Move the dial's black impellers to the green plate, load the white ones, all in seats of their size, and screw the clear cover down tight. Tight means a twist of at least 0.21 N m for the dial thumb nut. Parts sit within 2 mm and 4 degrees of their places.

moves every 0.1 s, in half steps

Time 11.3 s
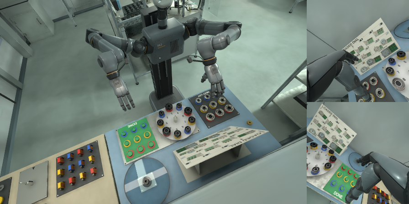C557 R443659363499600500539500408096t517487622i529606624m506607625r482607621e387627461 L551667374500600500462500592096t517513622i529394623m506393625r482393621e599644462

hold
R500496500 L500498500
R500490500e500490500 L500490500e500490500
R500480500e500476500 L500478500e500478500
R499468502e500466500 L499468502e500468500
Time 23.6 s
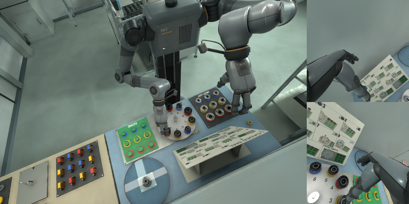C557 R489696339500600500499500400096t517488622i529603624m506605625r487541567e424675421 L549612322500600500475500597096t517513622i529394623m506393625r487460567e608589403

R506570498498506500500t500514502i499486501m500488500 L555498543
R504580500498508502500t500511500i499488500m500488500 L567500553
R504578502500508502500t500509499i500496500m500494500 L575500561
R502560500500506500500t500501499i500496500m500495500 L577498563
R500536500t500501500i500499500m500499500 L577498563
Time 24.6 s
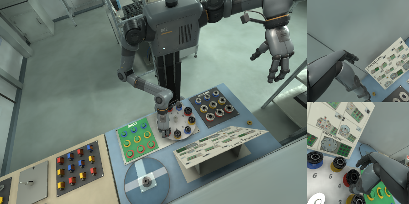C557 R491718338499600500492500400060t517509624i527585625m506586625r487541567e427678426 L589612353500600499475501597096t517513622i529394623m506393625r487460567e634590446

Ri500501500 L553500543
R498500498 L537500529
L522500518
L510500506
hold
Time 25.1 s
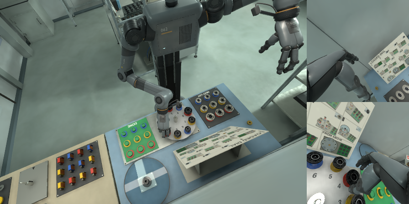C557 R490718338499600500492500400062t517508624i527586625m506586625r487541567e427678425 L598612361500600500475500597096t517513622i529394623m506393625r487460567e634588460

hold
L500500500
R500502502t500503500i500497500m500497500
R500514500500498500500t500505500i499495500m500495500
R502526500i499495500m500495500e494496498
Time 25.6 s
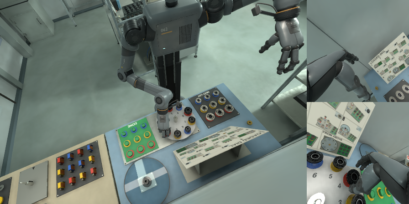C557 R490719338499600500493500400057t517510624i527583625m506584625r487541567e427678426 L598612361500600500475500597096t517513622i529394623m506393625r487460567e634588460

R502522500498498500500t500504500i500495500m500495500e496496498
R500510500t500504500i500495500m500495500
R500504500t500504500i500495500m500495500
Rt500499500i500499500m500499500
Rt500505500i500499500m500498500
Rt500510499i500497500m500496499r500500497
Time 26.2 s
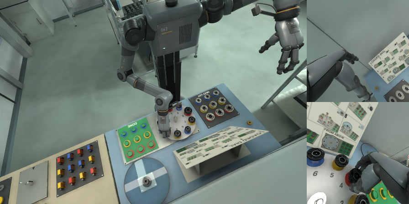C557 R491722338499600499493499400049t517513624i526578625m506578625r487541566e426677425 L598612361500600500475500597096t517513622i529394623m506393625r487460567e634587460

Rt501514498i500494499m500494498
R498498500r500500497
R498490500t501514498i499492499m500492498r500500497
R498478498r500500497
R488462492r500500497
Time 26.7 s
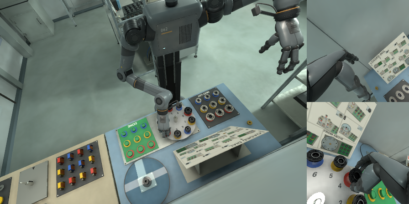C557 R490719338499600499493499400047t517514623i526577625m506578624r487541561e426677425 L598612360500600500475500597096t517513622i529394623m506393625r487460567e634587460

R474454482r500500497
R451470469
R431492455502502500500r500501497
R423516451
R425532451500502500500e472482492
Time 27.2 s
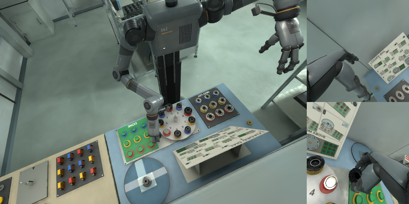C557 R474716327499600500493500400047t517514623i526577625m506578624r487542557e420674423 L598612360500600500475500597096t517513622i529394623m506393625r487460567e634587460

R435542459r500501499
R449544469
R468544481
R482540490
R492532496
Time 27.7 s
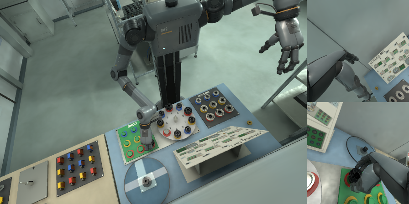C557 R464728320499600500492500400047t517514623i526577625m506578624r486542556e418672422 L598612360500600500475500597096t517513622i529394623m506393625r487460567e634587460

R498522500
hold
hold
hold
R500506500
R500512500
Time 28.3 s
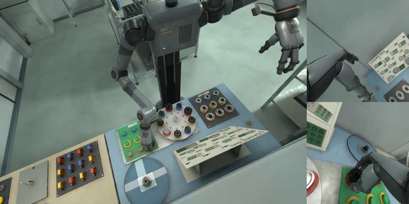C557 R464730320499600500492500400047t517514623i526577625m506578624r486542556e418672422 L598612361500600500475500597096t517513622i529394623m506393625r487460567e634587460

R500510500
R500506500
hold
hold
R500502500500502500500t501511499i500495499m500495499
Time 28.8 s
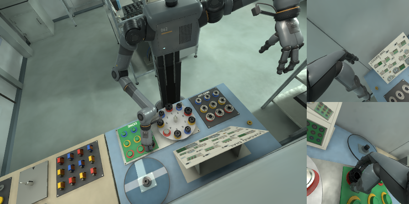C557 R464731320499600500492500400047t517514623i526577625m506578624r486542556e419673422 L598612361500600500475500597096t517513622i529394623m506393625r487460567e634587460

Rt500504500i500498500m500498500
R500502500500502500500t500499500i500501500m500501500
Rt500499500i500501500m500501500
Rt500498500i500502500m500502500
Rt500498500i500503500m500502500
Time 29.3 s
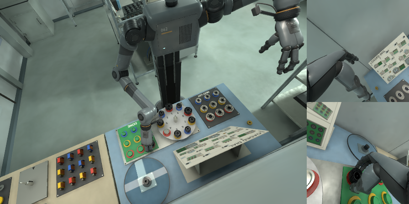C557 R464732320499600500491499400051t517512623i526579624m506580624r486542556e419673423 L598612361500600500475500597096t517513622i529394623m506393625r487460567e634588460

R500498500500498500500t500495500i501506500m500506500r500499502
R500492500i501506500r500499505
R498480500r500499505
R500466502m500502500r500499506
R512448510r500499505
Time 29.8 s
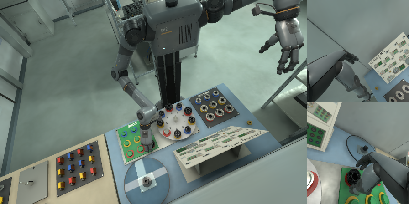C557 R464728321499600499491499400062t516507623i527586625m506585624r487541562e418672423 L598612360500600500475500597096t517513622i529394623m506393625r487460567e634587460

R528434522500504500500r500499504e492496500
R549432537500508500500
R569442553500510500500r500500501
R579454563500512500500
R583462565500514500500r500500501
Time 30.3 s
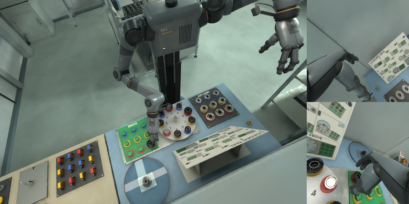C557 R478712332499600499484499401062t516507623i527586625m506586624r487540566e422675425 L598612361500600500475500597096t517513622i529394623m506393625r487460567e634588459

R585468567502514502500e552526501
R587476568502514502500e558524499
R589484568502516500500e564524503
R589486568500516500500e568522505
R589492570500516500500e570520507
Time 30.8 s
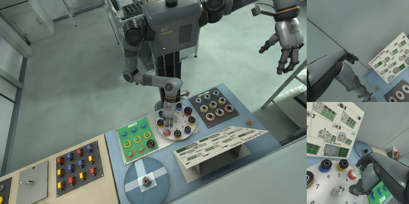C557 R501706351499600499470499405062t516507623i527586625m506586624r487540567e438682426 L598612360500600500475500597096t517513622i529394623m506393625r487460567e634588460

R587502570502514500500e570516511
R587510568502512500500e568512513
R583522567500510500500e562508517
R569538557500508500500e548504519
R553548545e534502517
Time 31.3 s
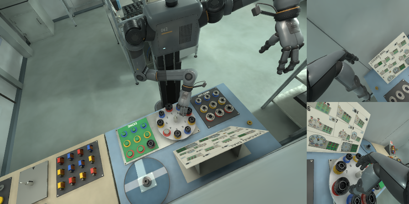C557 R524711369498600499459498409062t516507623i527586625m506586624r487540567e455684430 L598612361500600500475500597096t517513622i529394623m506393625r487460567e634588460

R530546527502502498500e516500512
R512536512
R502518502
R500506500
hold
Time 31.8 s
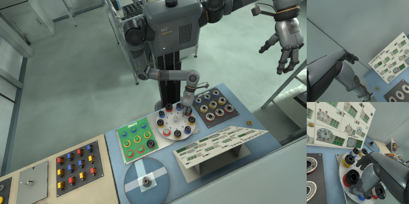C557 R528718373499600499458499409062t516507623i527586625m506586624r487540567e457684432 L598612360500600500475500597096t517513622i529394623m506393625r487460567e634587460

hold
R500514500500498500500t500503500i500497500m500497500
R500526498t500506500i499494500m500495500
R500522500500498500500m500495500
R500510500t500505500i500495500m500495500
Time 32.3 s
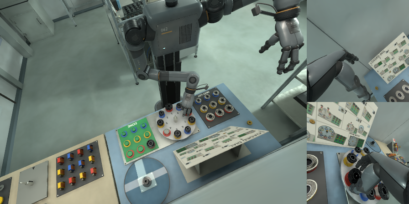C557 R528722373499600500459499409053t516512623i527581625m506582624r487540567e457684432 L598612361500600500475500597096t517513622i529394623m506393625r487460567e634588460

Rt500504500i500495500m500495500
Rt500504500i500495500m500495500
Rt500501500i500499500m500499500
Rt501507500i500498500m500498500r500500498
Rt501512499i500496500m500496499r500500497
R500498500t501514498i500494499m500495498
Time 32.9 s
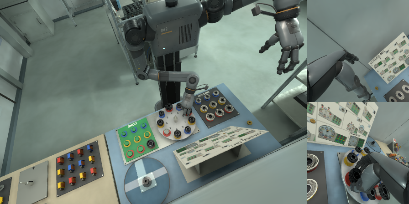C557 R528723373499600500459499409048t517514624i526579625m506579625r487540565e457684432 L598612361500600500475500597096t517513622i529394623m506393625r487460567e634588460

R500488500t501514498i499492499m500493498r500500497
R498472498m500492498r500500497
R492452492m500492499r500500497
R482438484r500500497
R459438469
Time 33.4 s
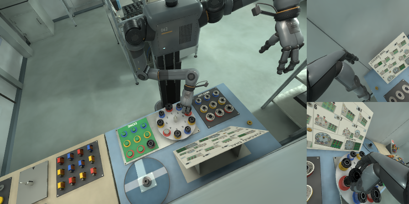C557 R525711370500600500459499409047t517515623i526578625m506578625r487540560e457684432 L598612361500600500475500597096t517513622i529394623m506393625r487460567e634588460

R437448455r500501497e464498479
R423466445500498502500
R417482439
R415494439500498500500r500501499
R417500439
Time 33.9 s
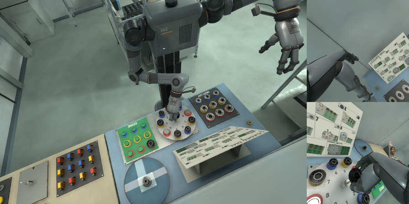C557 R504704355499600500461500408047t517515623i526578625m506578625r487542557e444683428 L598612360500600500475500597096t517513622i529394623m506393625r487460567e634588460

R417506441498498500500e444486493
R417512441498496500500r500501499e442484493
R417518441e448484497
R417520441500498500500
R417522441
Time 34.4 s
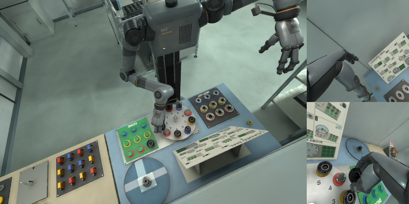C557 R481709338500600500463500407047t517515623i526578625m506578625r486543556e430679427 L598612360500600500475500597096t517513622i529394623m506393625r487460567e634588460

R419526443498498502500
R419528443498496502500
R419530443e464480489
R421536443
R423538445498498500500
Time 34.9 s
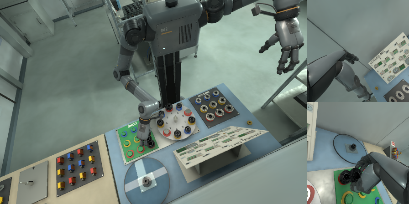C557 R459717322499600500465499406047t517515623i526578625m506578625r486543556e421674424 L598612361500600500475500597096t517513622i529394623m506393625r487460567e634588460

R429542451
R439544457
R459546471
R476544484500500500500
R492536496
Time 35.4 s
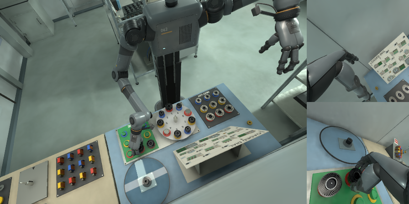C557 R447729313499600500466500406047t517515623i526578625m506578625r486543556e419673421 L598612360500600500475500597096t517513622i529394623m506393625r487460567e634588460

R498526500
hold
hold
hold
R500502500
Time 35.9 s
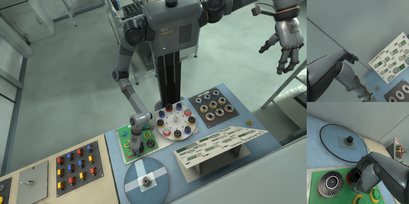C557 R447731313499600500466499406047t517514623i526578625m506578625r486543556e420673421 L598612361500600500475500597096t517513622i529394623m506393625r487460567e634588460

Rt500511499i500495499m500495499
Rt500504500i500498500m500498500
R500502500500502500500t500499500i500501500m500501500
Rt500499500i500502500m500501500
R500502500t500498500i500502500m500502500
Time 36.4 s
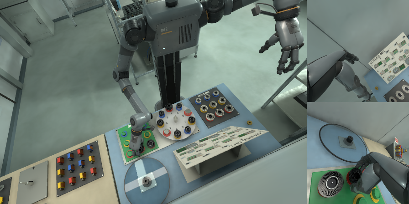C557 R447731313499600500465499406051t516512624i526579625m506579625r486543556e421673421 L598612361500600500475500597096t517513622i529394623m506393625r487460567e634588460

Rt500498500i500503500m500503500
Rt500495500i501506500m500506500r500499502
R500498500m500506500r500499505
R500492500500498500500r500498506
R500482500r500498506
